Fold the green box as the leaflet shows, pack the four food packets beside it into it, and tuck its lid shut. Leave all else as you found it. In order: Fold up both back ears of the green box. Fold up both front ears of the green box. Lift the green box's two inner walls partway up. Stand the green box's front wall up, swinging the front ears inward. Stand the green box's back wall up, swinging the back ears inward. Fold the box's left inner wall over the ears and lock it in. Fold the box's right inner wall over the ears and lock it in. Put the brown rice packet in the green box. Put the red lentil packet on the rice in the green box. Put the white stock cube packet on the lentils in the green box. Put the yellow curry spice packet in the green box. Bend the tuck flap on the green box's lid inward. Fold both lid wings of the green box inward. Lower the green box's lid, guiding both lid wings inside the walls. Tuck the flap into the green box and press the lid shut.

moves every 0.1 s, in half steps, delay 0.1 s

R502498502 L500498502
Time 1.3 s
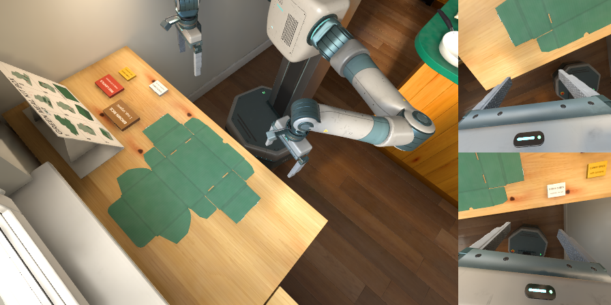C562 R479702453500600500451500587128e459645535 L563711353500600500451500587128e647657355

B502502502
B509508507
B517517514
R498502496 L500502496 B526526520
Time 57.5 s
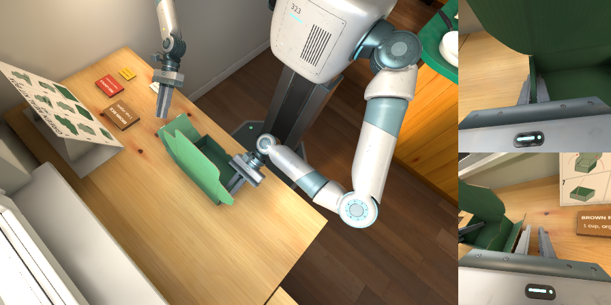C562 R453724399481558421428547551020e453654531 L513742323443560444430500571009e610682302

R523554463480536487500
R527556455484528492500
R533528451488518496500
R537492453492512500507
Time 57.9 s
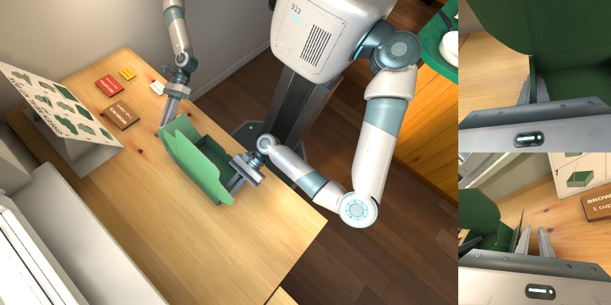C562 R457733392470551419442558558020e460674528 L513742323443560444430500571009e610682302

R535466455492508502500
R535460455492506502520e511546458
R537466451490506502500e513550456
R542474447490506500517
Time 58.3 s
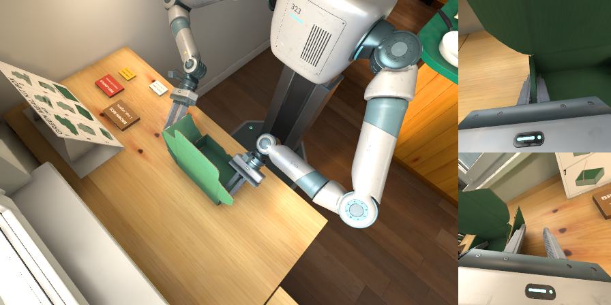C562 R462729385465547419445560558047e464685522 L513742323443560444430500571009e610682302

R548484441492504500500
R552490437496502500504
R556494432502500504500
R558496430508500508490e519562403
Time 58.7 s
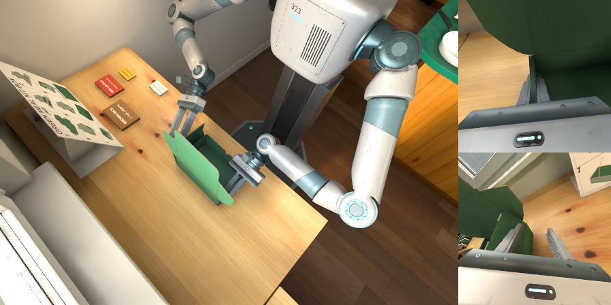C562 R470726376464543418446563557068e467694513 L513742323443560444429500571009e610682302

R550496435510500510500
R542494449512500510500
R529498469
hold
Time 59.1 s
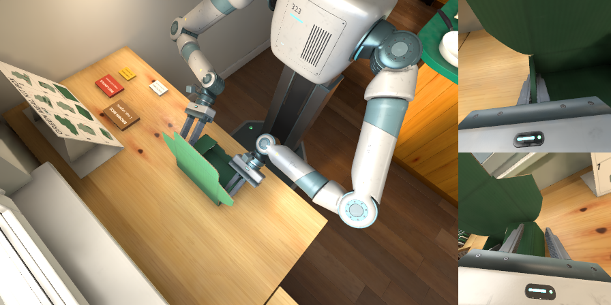C562 R477725366461545420443557560058e471703499 L514742323444561444429500570009e609682302

hold
R502502502502498500479
hold
hold
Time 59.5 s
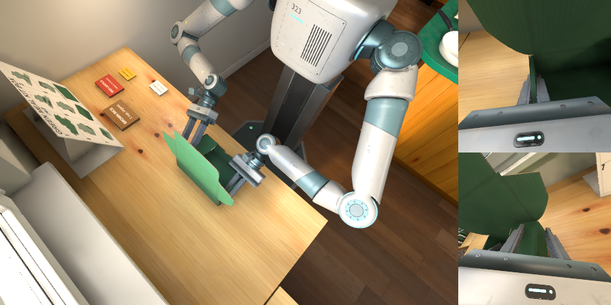C562 R478725364461546420443556560041e471705495 L514742323444561444429500571009e610682302

hold
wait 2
R498514492514498510500
R496526484525498523504
R495534478533498531500
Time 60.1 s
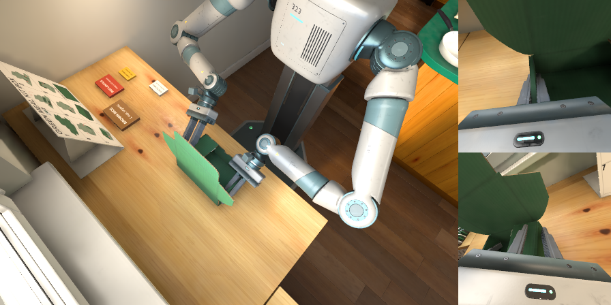C562 R478725364461546421442554560038e471705495 L514742323444561444429500571009e610682302

R495536478537498535500e498514416
R492540484539500537500e500512418
R492544488539500537500
R490548492539500537500
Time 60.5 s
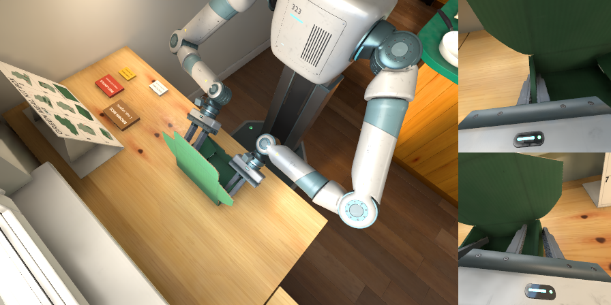C562 R478731360453552429433531568042e471707483 L514742323444561444429500571009e609682302

R490548494537500533494
R492536496527500525500
R494522502516502512496
R492508508
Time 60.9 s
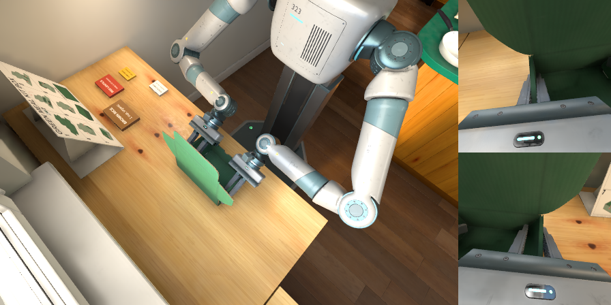C562 R476738359442555440430504571036e473709473 L513742323443560444429500571010e609682302

R490500512502500500490
R490494512500500500487
R490494510
hold
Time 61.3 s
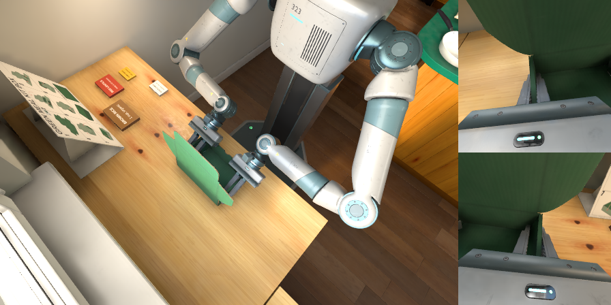C562 R475739360442556441429501571023e473709473 L513742323443560444430500571009e610682302

hold
hold
R496496504502502502490
R496496504502502502490e494496492
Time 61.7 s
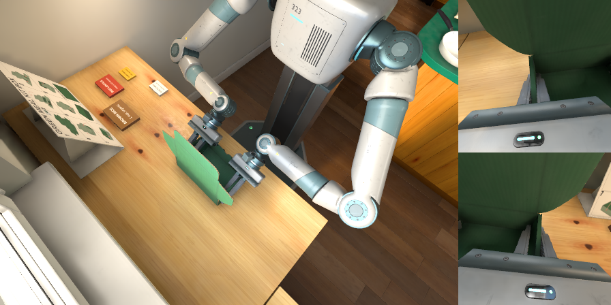C562 R475738360442556441429501571022e472709474 L513742323443560444430500571009e609682302

R500498502502502502492
R500498500502502502493
R502498498502502500495
R502498500500502500495
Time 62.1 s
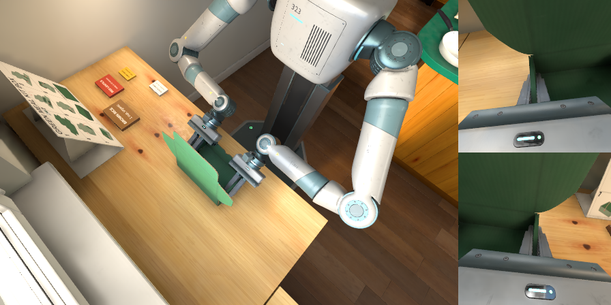C562 R474738361441555441430500571009e472708474 L513742323443560444430500571010e610682302

R502498500500502500495
hold
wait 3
R502498500500500500507
hold
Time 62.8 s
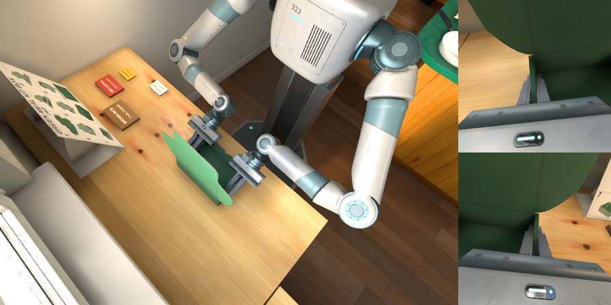C562 R474738361441555442430500571009e472708473 L513742323443560444430500571009e610682302

R502508500
R502524500
R502536500
R502546500
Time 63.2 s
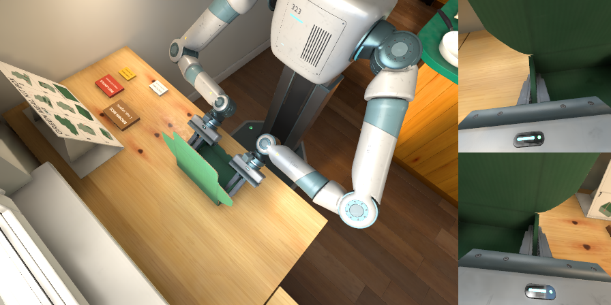C562 R474739361441556441429500571010e472708474 L514742323444561444429500571010e610682302

R500544500
R500538500498502502500
R500524500496502502500
R498506500496504502500e502502498
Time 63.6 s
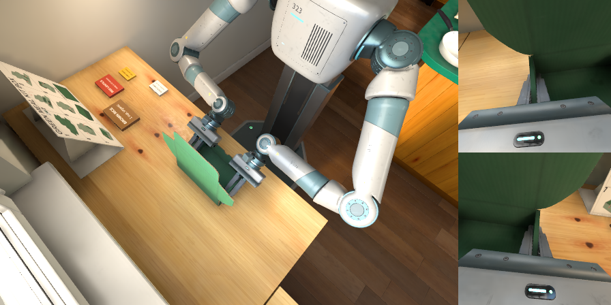C562 R474742361443559443429500570010e472708473 L514742323444561444429500571009e609682302

R500498500498502502500
R500496500
hold
hold
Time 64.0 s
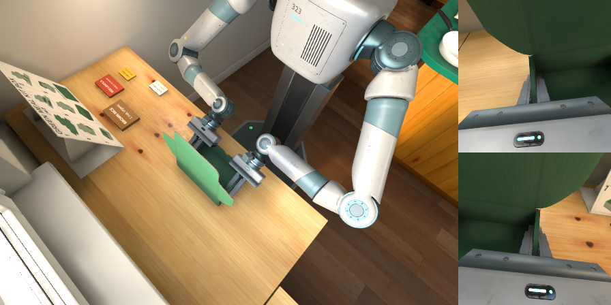C562 R474742361443560444429500571010e471708473 L514742323444561444429500571009e610682302

hold
hold
L502498502500500500500
hold
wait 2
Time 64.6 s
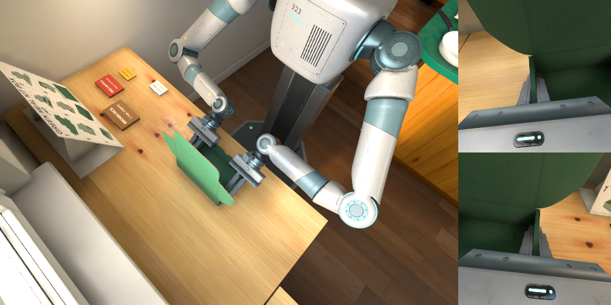C562 R474742361443560443429500571010e471708473 L514742323443560443429500571009e610682302

hold
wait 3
R500498500498502500517 L500498502500500500517
hold
hold
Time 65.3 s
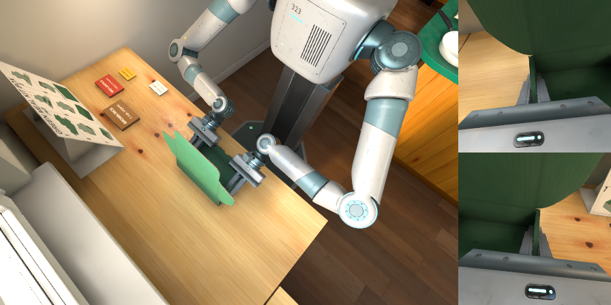C562 R474741361443559443429500571014e471708473 L514741323443560443429500571024e610682302

hold
hold
R506476506 L504474502498500502500
R514436514 L508436506
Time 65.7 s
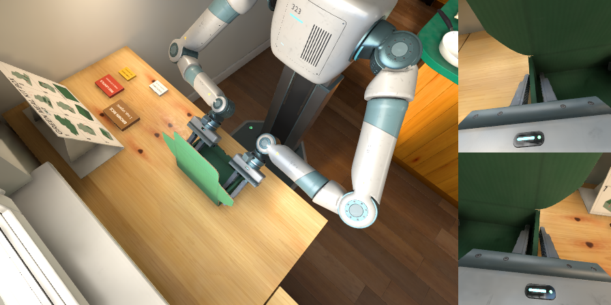C562 R474741361443560443430500571027e471708473 L514741323444560443429500571026e609682302

R523398523e489490482 L516400514e495466480
R531380529e485488472 L525382525e489458478
R525388537504492502500e473476479 L527396525498510496500
R513408546514480502500e452458501 L528426517498524490500
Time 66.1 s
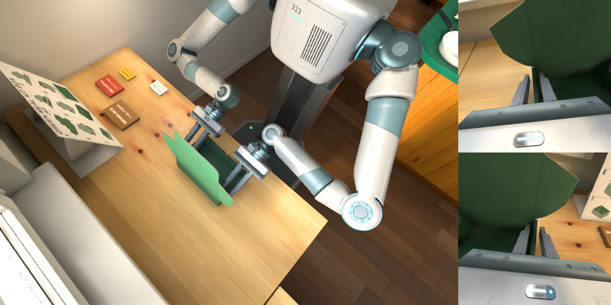C562 R478726364443559443430501571027e470707471 L516726326443559444430500571026e609678300

R488436556522470503500 L526452507498534484500
R466462557526464501500 L524466503501542482500
R448484557528462501500 L524472503501544482500
R436498552530460501500 L524472499501544482500
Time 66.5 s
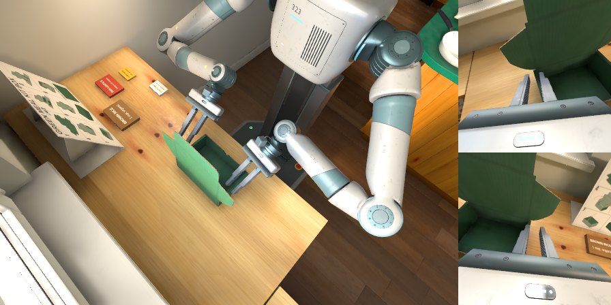C562 R476717373452565442419492558027e461699475 L520718327438564454444505583026e614668294

R431504550530460501500 L522472497501544482500e563406466
R429508548530460499500 L522472495501544480500
R429510548528460499500 L522474493501546480500
R429508546528460499515 L522476489501546480495
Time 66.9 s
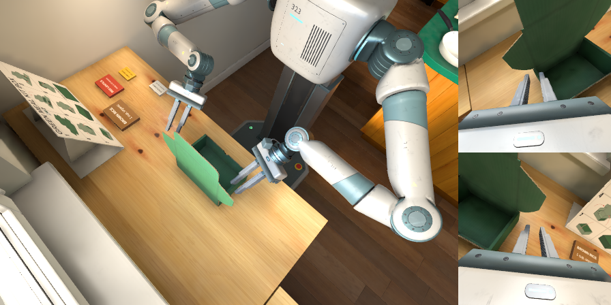C562 R463718381466576445407483533027e447677493 L524714326436572472471511595026e627650287

R431508546528460499500 L522476487501544482500
R431508546528460499515 L522476485501544482500
R429508546528460499500e477416543 L522476485501544482497
R429508546528460499514 L520476485501544480494e528404493
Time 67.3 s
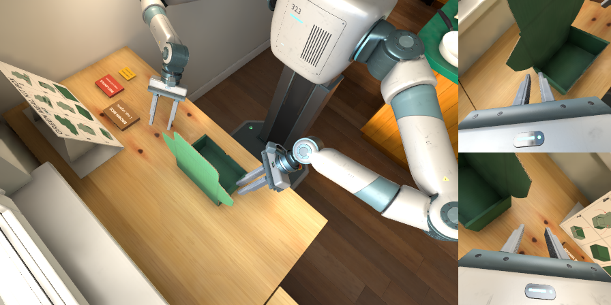C562 R453720388477584450403480511056e443666501 L527711324439578486494513599018e634639285

R429508546528460499500 L520474485501544480500
R429508546528460499514 L518474485501544480497
R429510546528460501500 L521474483501544480500
R429510546528460501514 L521476483501544480497
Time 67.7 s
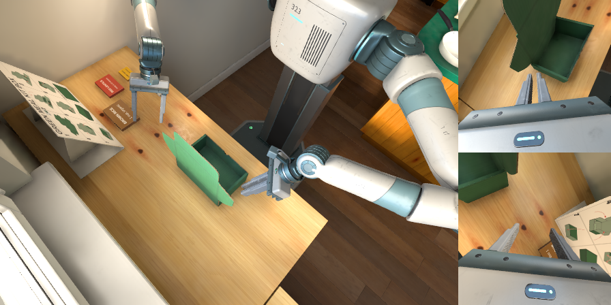C562 R439722396489592462403481483084e440653506 L530707321447585502523512597012e639621285

R431510546528460501500 L521476483501546480500
R431508546528460501514 L520476485501546482500
R431510546528460501500 L520476485501546482500e480448503
R431510546528460501505 L522476485501544480500
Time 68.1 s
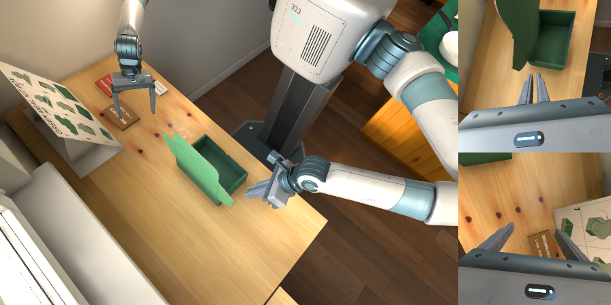C562 R427724403496597475410485459112e438650505 L534703318459590515548508588009e638611285

R431514546528460501500 L520476485501544480500
R433520546528460501500 L522476485501544480491
R437526546528462501500 L516480490500538484500
R443530544528462501500 L512486494
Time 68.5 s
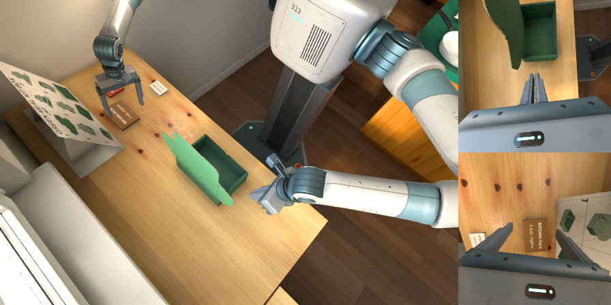C562 R417726409500599488420492440117e437649501 L536700315472593522566502575000e635607285

R457524535522470503500
R475514523514482502500
hold
hold
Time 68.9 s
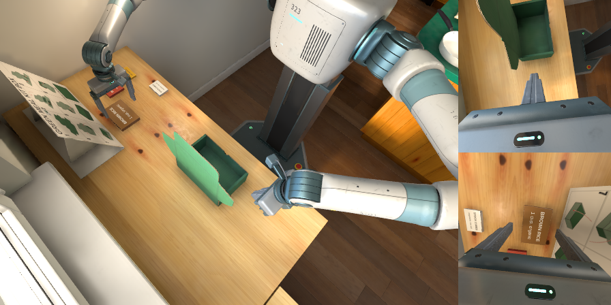C562 R411730414500600499431500428117e436650496 L537699314476594525571500570000e633606285

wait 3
R502498500
hold
L504498502
hold
hold
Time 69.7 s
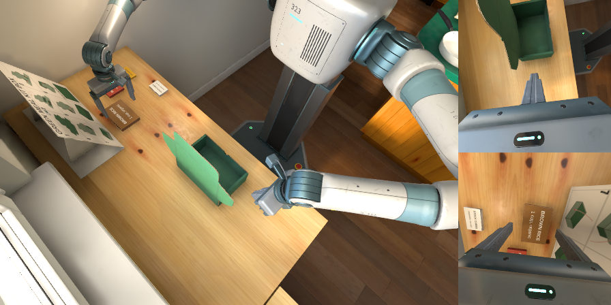C562 R410730415500600500431500428117e436650495 L537699315476594524571500570000e633606285

hold
R494534502
R488568504500500500491
R488588504
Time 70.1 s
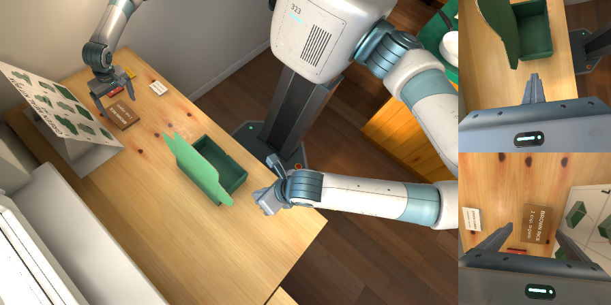C562 R410733415500600500431500428114e436650495 L538699315476594524571500570000e633606285

R492580502e505530478
R496552502
R500526502
hold
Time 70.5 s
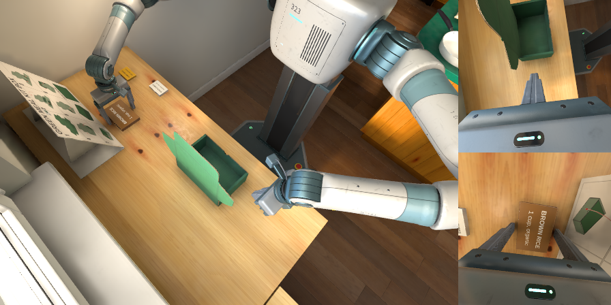C562 R408745415500600500431500428108e437655493 L537699315476594524571500570000e633606285

R502500500500500500476
R502498500
hold
hold
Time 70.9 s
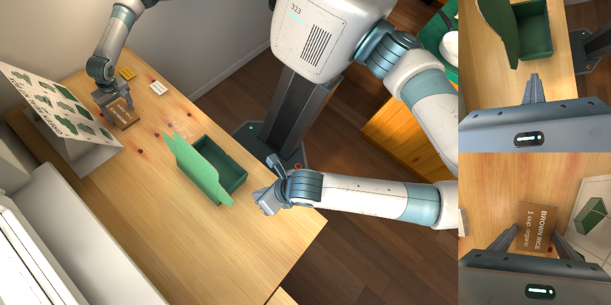C562 R408746415500600500431500428090e437655492 L537699315476594524571500570000e633606285

R502496500
R502486500500500500493
R504470500500500500504
R516438498
R530416499
R528426499
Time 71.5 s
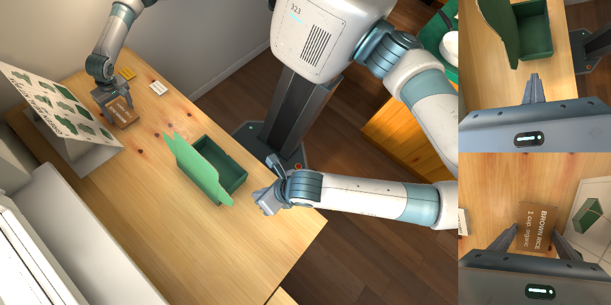C562 R409742415500600500431500428090e437654493 L537699315476594524571500570000e633606285

hold
hold
hold
hold
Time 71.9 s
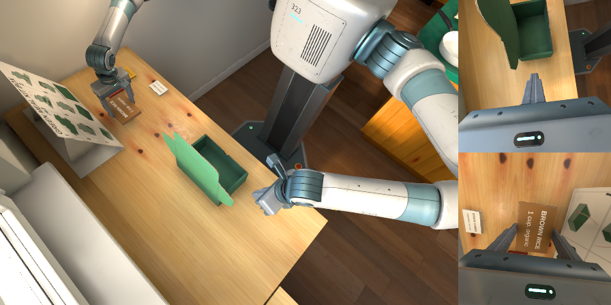C562 R412733415500600500431500428090e436651495 L538699315476594524571500570000e633606285

hold
hold
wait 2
R531478483
R559458462
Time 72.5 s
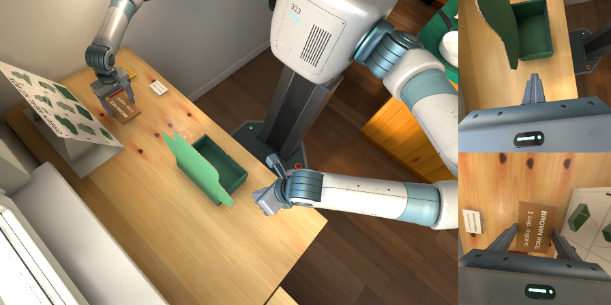C562 R412733415500600500431500428090e436651495 L537699315476594524571500570000e633606285

R588438443
R602434435
R614440433e490496446
R624454438
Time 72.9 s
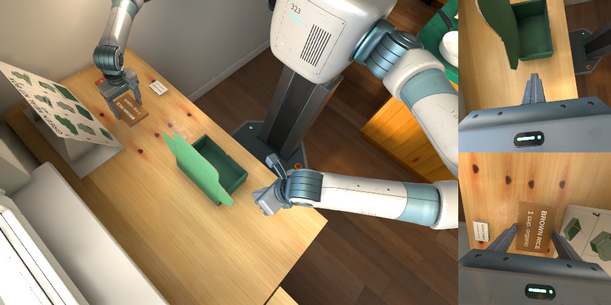C562 R423726407500600500431500428090e435650491 L537699315476594524571500570000e633606285

R632470444
R638484448
R639492452
R641494452
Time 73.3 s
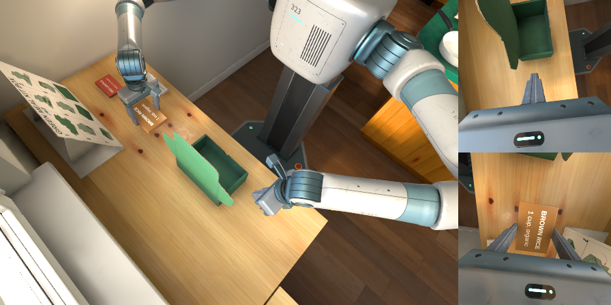C562 R446720396500600500431500428090e434652479 L537699315476594524571500570000e633606285

R642496450500502498500
R638496446
R632496434e517528384
R624496424500500500500
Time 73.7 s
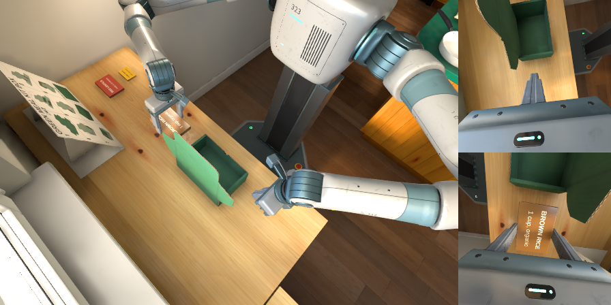C562 R466720389500600500430500428090e436657468 L537699315476594524571500570000e633606285

R617496411
R609496403
R605496397
R603500397
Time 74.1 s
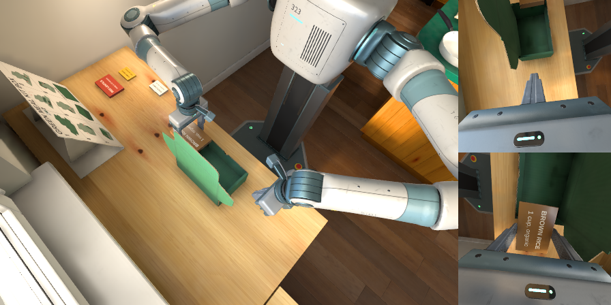C562 R486720375500600500430500428090e441661447 L538699314476594524571500570000e633606285

R597518401
R587540408498502500500
R560578434
R529606457
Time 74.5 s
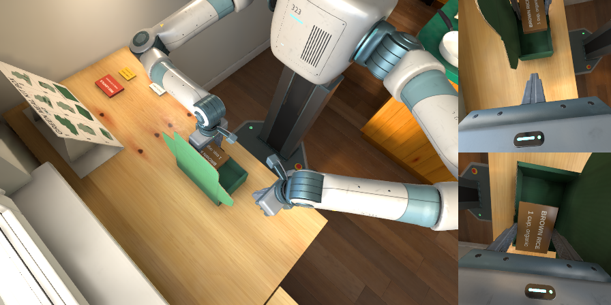C562 R503724357500600501430501429090e453666423 L538699314476594524571500570000e633606285

R507618480
R496608492498500500510
R494574498
R496538502
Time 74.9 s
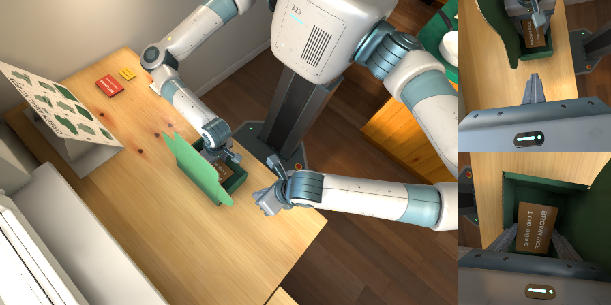C562 R505742352500600501429501429100e458675423 L538699314476594524571500570000e633606285

hold
hold
hold
hold
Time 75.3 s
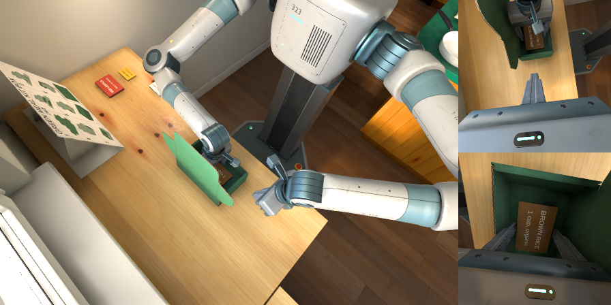C562 R505745352500600500429500429100e458676423 L538699314476594525571500570000e633606285

hold
hold
R500498504
hold
R498498504
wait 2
R500498502
hold
R502478504
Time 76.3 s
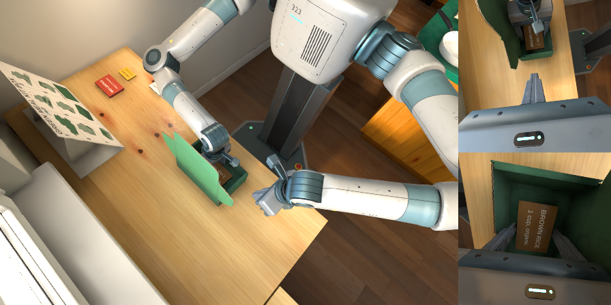C562 R505745352500600500429500429100e458676424 L538699314476594525571500570000e633606285

R504442506
R504404510
R499378518e470438489
R481380537e460438511
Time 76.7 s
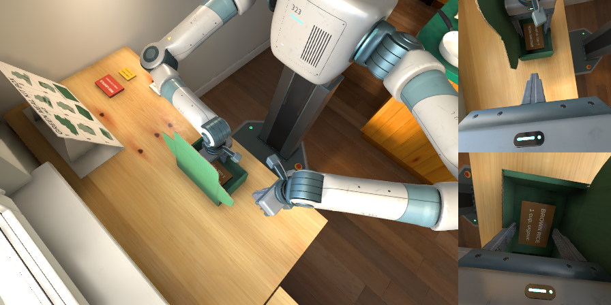C562 R505735353500600500429500429100e457673423 L538699314476594525571500570000e633606285

R454404563e447446548
R427438588
R411466605
R401484609
